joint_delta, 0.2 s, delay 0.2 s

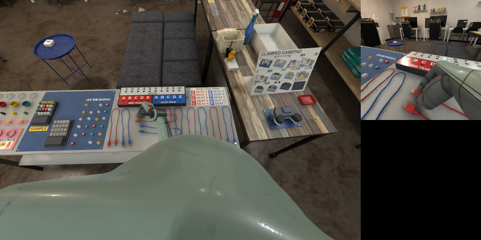R joints -30 9 79 30 -46 8, 520 401 18, -21 54 -82, 93 36 0, 1, tips 21 40 149, 22 68 150, 8 52 80, -13 49 71. Torso joints 660. Base. Camera 92 14 891, 46 11 -88, 23 -97 0

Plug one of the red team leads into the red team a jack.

R499497518491487511499t500514496i502487495m500501496r500501497
